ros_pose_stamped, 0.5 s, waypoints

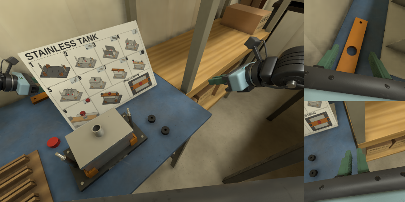R 520 -262 150, 63 37 -68, 50 -87 0, 13. L 672 420 41, 52 -56 -64, -73 -68 0, 70. Base. Head -5 50. Camera 180 -7 466, 64 -6 -77, -9 -100 0
right_pose: {position: {x: 0.5199, y: -0.2623, z: 0.1503}, orientation: {x: -0.886, y: -0.238, z: -0.385, w: 0.103}}
right_gripper: {position: 0.0126}
left_pose: {position: {x: 0.6716, y: 0.4200, z: 0.0409}, orientation: {x: 0.830, y: -0.362, z: 0.388, w: 0.171}}
left_gripper: {position: 0.0695}
base: {forward: 0.0000, left: 0.0000, turn_left: 0.000}
head: {pan: -0.089, tilt: 0.872}

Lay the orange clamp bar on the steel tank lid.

right_pose: {position: {x: 0.5198, y: -0.2622, z: 0.1506}, orientation: {x: -0.886, y: -0.238, z: -0.385, w: 0.103}}
left_pose: {position: {x: 0.6873, y: 0.4082, z: 0.0127}, orientation: {x: 0.831, y: -0.361, z: 0.389, w: 0.169}}
base: {forward: -0.0002, left: -0.0001, turn_left: 0.000}
